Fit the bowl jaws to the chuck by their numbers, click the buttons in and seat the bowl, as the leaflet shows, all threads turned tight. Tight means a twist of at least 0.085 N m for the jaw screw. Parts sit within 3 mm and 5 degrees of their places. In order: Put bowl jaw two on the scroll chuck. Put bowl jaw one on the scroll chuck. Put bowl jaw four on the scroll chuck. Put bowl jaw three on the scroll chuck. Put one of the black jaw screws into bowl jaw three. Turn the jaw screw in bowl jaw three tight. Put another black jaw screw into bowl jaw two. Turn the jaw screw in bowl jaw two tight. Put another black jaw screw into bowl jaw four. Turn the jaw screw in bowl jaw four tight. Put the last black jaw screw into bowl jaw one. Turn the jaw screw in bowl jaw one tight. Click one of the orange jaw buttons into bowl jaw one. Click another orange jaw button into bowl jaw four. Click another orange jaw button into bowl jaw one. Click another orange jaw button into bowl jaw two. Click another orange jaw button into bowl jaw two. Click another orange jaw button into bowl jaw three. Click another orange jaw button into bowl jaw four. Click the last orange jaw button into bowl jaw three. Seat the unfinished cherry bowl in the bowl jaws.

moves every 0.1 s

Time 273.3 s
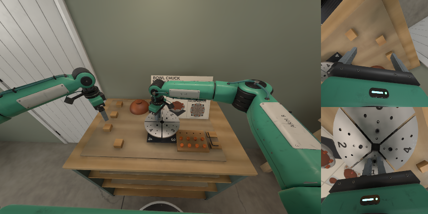C542 R494627361500600500449500414016e580558327 L418608353500600500431500572104e352560286

R501499499
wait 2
R500499500
R500498500500500500484
hold
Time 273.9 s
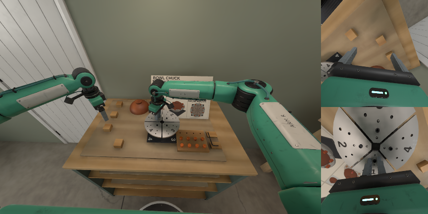C542 R494627362500600500448500414010e579558327 L418608353500600500431500572104e352560286

hold
hold
R501499499500504500500
R501499499500523500500
